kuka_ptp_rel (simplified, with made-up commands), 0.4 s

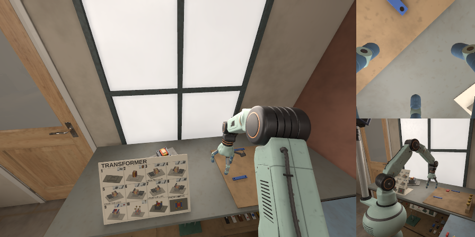R joints 16 39 90 1 59 -125, 484 -137 99, -20 6 -98, -30 95 12, 108, tips 0 -62 146, 53 31 147, -54 31 147. Torso joints 321. Base. Camera 57 198 734, 84 -11 -53, -13 -99 0

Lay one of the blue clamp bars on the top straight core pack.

PTP_REL {A1 7.70, A2 -1.69, A3 6.14, A4 -4.75, A5 -4.87, A6 -15.40}
